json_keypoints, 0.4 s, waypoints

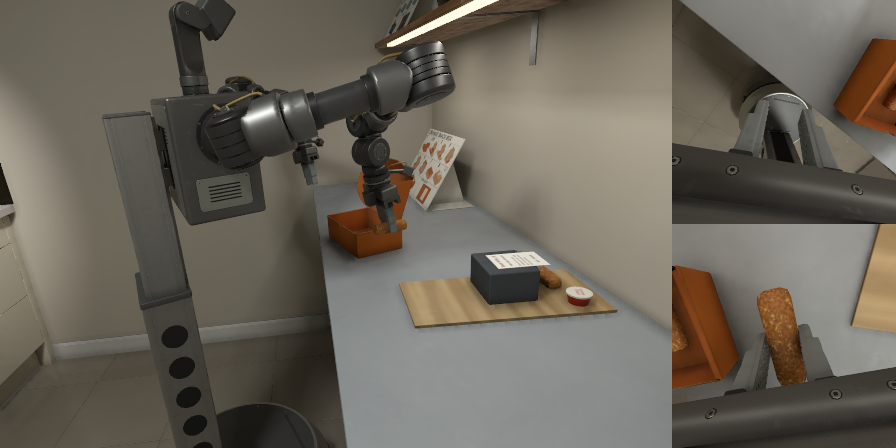R 452 -205 123, 21 -2 -98, -9 -100 0, 30. L 457 300 162, 6 -21 -98, 9 -97 22, 32. Base. Camera -139 -1092 490, 42 85 -31, 88 -46 -8
{"right": {"points": [426.9, -202.2, 240.0, 454.1, -179.7, 122.6, 449.6, -230.0, 122.7]}, "left": {"points": [450.3, 325.6, 278.9, 459.8, 274.7, 167.6, 455.1, 325.4, 156.2]}, "base": [0.0, 0.0, 0.000]}

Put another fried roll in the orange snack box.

{"right": {"points": [444.2, -38.4, 238.3, 471.2, -15.8, 121.0, 466.8, -65.2, 120.9]}, "left": {"points": [450.4, 325.9, 278.9, 459.9, 274.8, 167.6, 455.1, 325.5, 156.2]}, "base": [0.1, 0.0, 0.000]}
